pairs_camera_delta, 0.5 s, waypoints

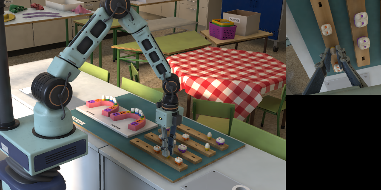R 99 219 1682, -2 93 36, 75 -23 63, 16. Base. Camera 882, 2 -93 -37

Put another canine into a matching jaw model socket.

position x=-6 y=-66 z=-9 rotation rx=+0.0 ry=+3.5 rz=+1.2 grip=-6
